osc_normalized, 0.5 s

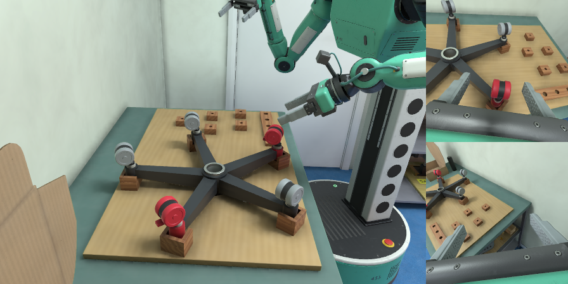R 487 -300 343, 75 49 -46, 57 -82 6, 110. L 512 316 192, 68 -46 -57, -56 -83 0, 90. Base. Camera 883 1048 537, -20 -85 -48, -97 23 1

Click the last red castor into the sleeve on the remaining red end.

[0.001, 0.001, 0.000, 0.000, 0.000, 0.000, -1.00, -0.034, 0.189, 0.128, -0.006, -0.011, 0.000, -0.64, 0.000, 0.000, 0.000]
